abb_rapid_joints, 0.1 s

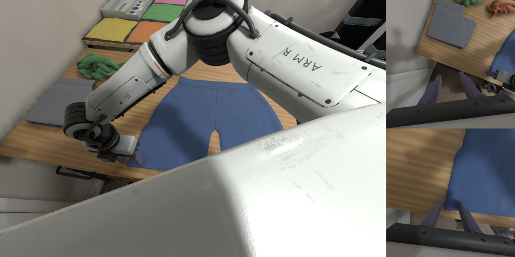R joints 95 -16 -118 79 -78 63 118, 355 131 824, 0 0 -100, -46 -89 0, 53. L joints 139 76 -122 110 -80 92 32, 423 395 1068, 18 0 -98, 0 -100 0, 58. Torso joints 376. Base. Head -20 60. Camera 132 -23 1327, 47 -17 -87, -34 -94 0
T_ROB_R: MoveAbsJ [95.1,-16.2,-117.6,79.1,-78.5,62.7,118.4], vmax, fine, tool0;
T_ROB_R: g_MoveTo 53.0;
T_ROB_L: MoveAbsJ [138.6,75.7,-122.2,110.2,-79.8,91.9,32.0], vmax, fine, tool0;
T_ROB_L: g_MoveTo 58.0;
Set_torso [375.6];
Set_base [0.0,0.0,0.0];
Set_head [-20.1,60.3];

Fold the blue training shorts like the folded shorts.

T_ROB_R: MoveAbsJ [94.8,-16.3,-117.8,79.0,-78.6,62.5,118.4], vmax, fine, tool0;
